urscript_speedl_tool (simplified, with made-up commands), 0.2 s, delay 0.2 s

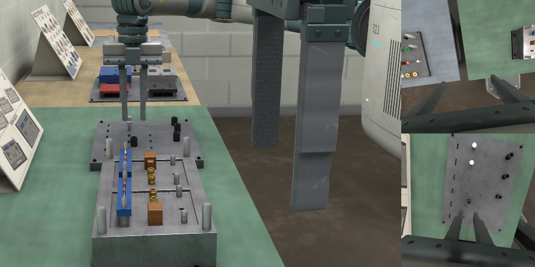R -147 350 1282, 0 100 -1, 99 0 12, 29. L 70 157 445, 0 100 0, -12 0 99, 128. Base. Camera 435, 0 29 96, 100 -1 0

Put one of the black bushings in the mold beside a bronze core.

right: speedl(in_tool([0.009, 0.002, 0.041, -0.02, 0.02, 0.00]), a=5)
right: rq_move(197)
left: speedl(in_tool([0.000, 0.000, 0.000, 0.00, 0.00, 0.00]), a=5)
left: rq_move(0)
set_base([0.000, 0.000, 0.00])
